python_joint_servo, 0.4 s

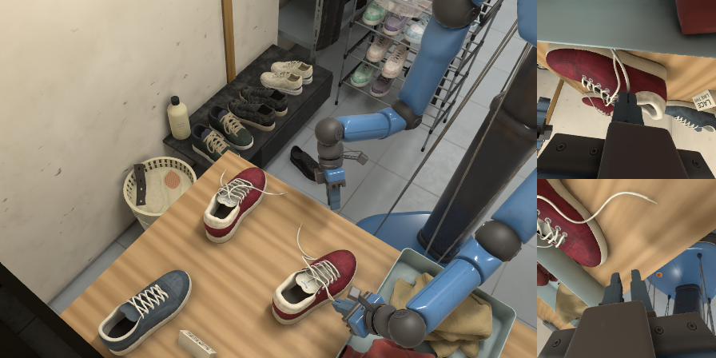R joints 3 0 114 28 -105 29, 454 -138 920, 14 44 -89, -36 -81 -46, 16. L joints 4 31 65 43 -91 98, 641 107 927, 11 -68 -73, 99 17 -1, 1. Torso joints 720. Base. Camera 1045 342 2039, -35 -47 -81, -82 57 2
right.servo_j([0.059, 0.007, 1.986, 0.482, -1.838, 0.515])
right.gripper.move(0.016)
left.servo_j([0.078, 0.543, 1.135, 0.753, -1.593, 1.715])
left.gripper.move(0.001)
torso.move(0.720)
base.move(0.000, 0.000, 0.000)

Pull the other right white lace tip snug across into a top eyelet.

right.servo_j([0.063, 0.005, 1.989, 0.490, -1.840, 0.529])
left.servo_j([0.073, 0.530, 1.157, 0.748, -1.577, 1.735])
left.gripper.move(0.000)
